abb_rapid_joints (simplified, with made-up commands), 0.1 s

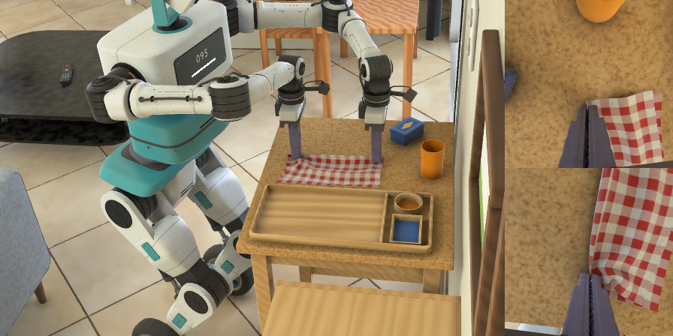R joints 97 -10 -103 91 -84 77 -101, 328 116 23, 1 -2 -100, 33 -94 2, 2. L joints 85 35 -90 83 -93 85 -113, 532 187 24, 1 -3 -100, 33 -94 3, 2. Torso joints 259. Base. Camera 1181 -1228 1125, -49 65 -58, 84 54 -10
T_ROB_R: MoveAbsJ [96.7,-9.8,-103.4,90.8,-83.7,76.6,-100.6], v10, fine, tool0;
T_ROB_R: g_MoveTo 1.8;
T_ROB_L: MoveAbsJ [85.4,35.0,-90.5,82.8,-92.5,85.1,-112.6], v10, fine, tool0;
T_ROB_L: g_MoveTo 2.0;
Set_torso [259.5];
Set_base [0.0,0.0,0.0];

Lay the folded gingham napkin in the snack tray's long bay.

T_ROB_R: MoveAbsJ [99.9,-7.7,-100.1,92.4,-80.8,79.6,-101.3], v200, fine, tool0;
T_ROB_R: g_MoveTo 0.3;
T_ROB_L: MoveAbsJ [88.3,34.6,-88.7,83.0,-90.6,88.0,-112.1], v200, fine, tool0;
T_ROB_L: g_MoveTo 0.0;
Set_base [-0.1,0.1,0.0];
